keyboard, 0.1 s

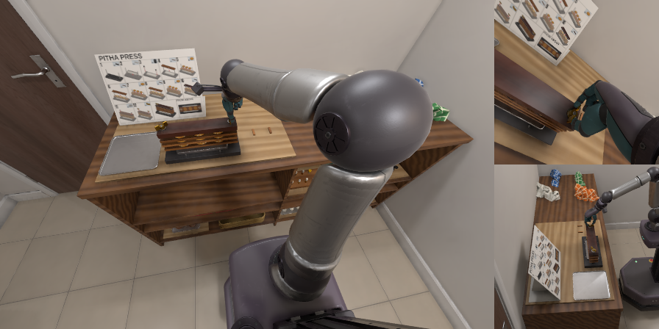R -66 429 554, -1 100 0, -19 0 98, 11, tips 8 29 123, 15 66 125, 6 43 75, -10 40 66, -22 39 59. Base. Camera 600, 0 80 61, 100 0 0

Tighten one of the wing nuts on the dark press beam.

> a2 r7 q3 x11
